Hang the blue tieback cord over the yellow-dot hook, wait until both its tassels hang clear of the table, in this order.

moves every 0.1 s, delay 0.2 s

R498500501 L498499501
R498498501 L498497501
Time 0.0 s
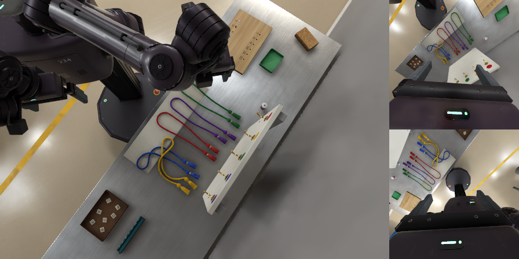C581 R421653292500600500402500482110e347614302 L507646304500600500598500518110e435612331

R498492501e501494499 L498492501e501493499
R498485501e501485499 L498485501e502485499
R498479502e501481498 L498479502e501480498
R498499502e502498498 L498499502e502497499
Re501510499 Le502509499
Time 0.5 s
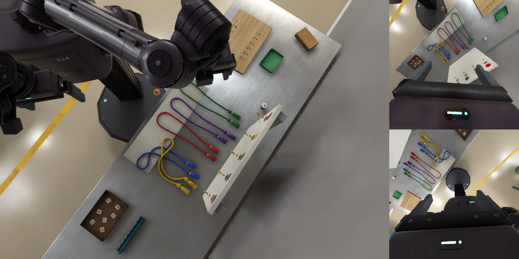C581 R421646292500600500402500482110e346609302 L507640304500600500598500518110e435607331

hold
R499498500
hold
hold
L500496503
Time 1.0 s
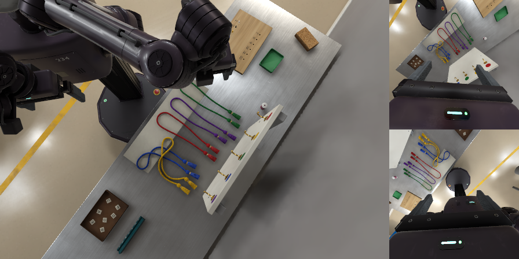C581 R421649291500600500402500482110e346611302 L507643303500600500598500518110e435609331

L503492504501500500500
L509485507502500500500e506500497
L515476511503500500496e511497501
L521469515504499500500e516495505
L525465518505499500500e522493510
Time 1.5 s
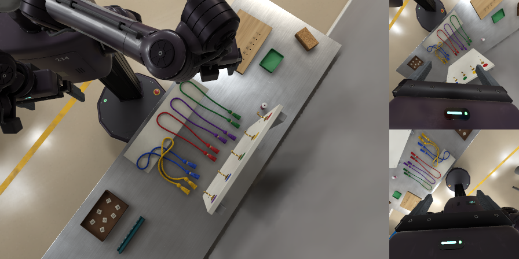C581 R421649291500600500402500482110e347611302 L511636306500600503598500517110e437608331

L528467520507500500500e528492516
L538480527512499499500e533497502
L548496535518498498490e537506478
R499500499 L549508535524497498500e535515462
L542512533529496498496e531522455
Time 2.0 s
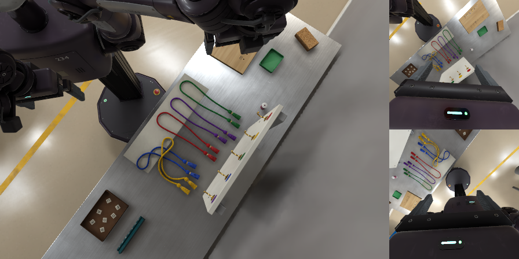C581 R421649292500600500402500482110e346611302 L531623320499597524598496519096e453607331

L529508529531496499500
L516502525530496499496
L505495521530496499500
L496491516531496499496
L488489509531496500500
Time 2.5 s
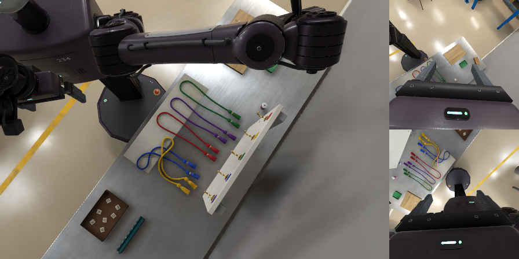C581 R421649291500600500402500482110e346611303 L546626334497570572596483521088e465622307

L482487502531496500496
L475486496531495500500
L469485491530495500495
L464484487530494499500
L460484484530493499495
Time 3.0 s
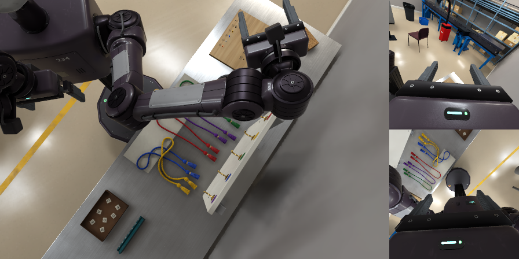C581 R421649291500600500402500482110e346611303 L536619334489518598594471516075e465654286

L457487480530491498500
L455490475529490498495
L452494469528489497500
L448498465528488495494
L445504460527487493500e544558547
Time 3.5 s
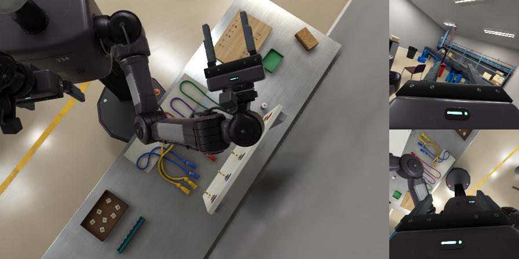C581 R421649292500600500402500482110e346611303 L513613320473465590591460511065e474700288

L445510457524486491495e547541553
L446518457521486490500e545528554
L447524457519487489495
L450529458517487487500
L452534459515487486495
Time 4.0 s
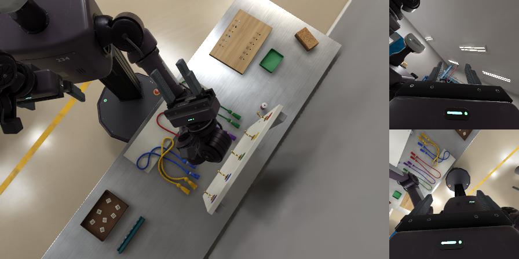C581 R421649292500600500402500482110e346611303 L484621296447438558580441510049e498721316

L454539462513488485500
L455542465512488484495
L456546468512488482500
L458550472511488481494
L460554476510487480500
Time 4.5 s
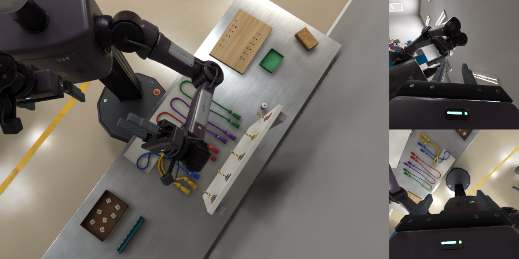C581 R421649291500600500402500482110e346611303 L459643275421446528558419507039e518708337

L463558480509487480497
L468562483508487478500
L472565486507488476500
L476568489506490474500
L478570491505492472500
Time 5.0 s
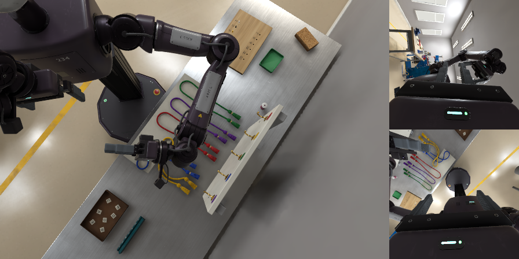C581 R421649292500600500402500482110e346611302 L441676264403477501523403501030e526689348

L481570494503495470500
L485570496502497469500
L489569497502500468500e495492472
L492567498502502468500e492492467
L495565499501503468500e490495464
